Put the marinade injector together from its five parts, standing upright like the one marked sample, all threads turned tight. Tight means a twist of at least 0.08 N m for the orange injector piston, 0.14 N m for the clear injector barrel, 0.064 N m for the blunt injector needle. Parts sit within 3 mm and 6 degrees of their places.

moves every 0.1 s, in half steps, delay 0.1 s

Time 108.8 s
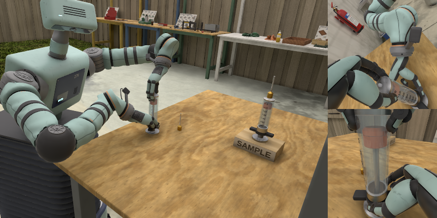C525 R498616463536572559585500448019t514518604i514561605m505538552e439587379 L498586464501600500543500590028t514482604i520442605m504441605e497563552

L497498500500574500500t500498500i500501500m500501500
L497498500500538500500t500501500i500499500m500499500e498508460
L497498503501498499500t500501500i499498500m500498500
L497498503501458499500t500501500i500498500m500498500
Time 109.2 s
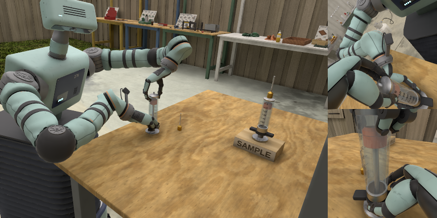C525 R498616463536572559585500448019t514518604i514561605m505538552e439587379 L498586464500600499583500555030t514483605i520441605m504440606e498565540

L499498501501420501500t500502500i500497500m500497500
L499496501500396500500t500506500i500493500m500493500
L499496501500388500500t499505500m501495500
L499496501497388500500t499503500i500496500
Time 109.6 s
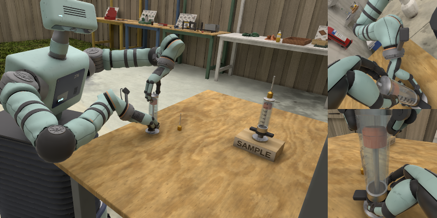C525 R498616463536572559585500448019t514518604i514561605m505538552e439587379 L498586464500600501545499589037t514486605i520437606m504436606e498564551

L499496501497386500500
L497496500500386500500
L497496500500388500500
L499496499499388499500t499494500i500505500m500505500
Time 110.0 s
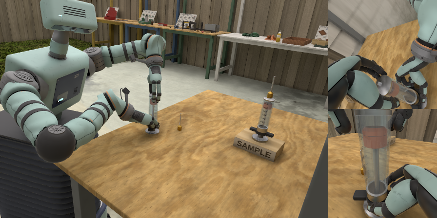C525 R498616463536572559585500448019t514518604i514561605m505538552e439587379 L498586464499600501462498592044t513489605i520433606m505433606e494551558

L499496499499386499500m500506500
L499496499500398497500t499494500i500505500m500506500
L500494500501424496500t500495500i500506500m500506500
L499494501500452497500t500495500i500506500m500501500
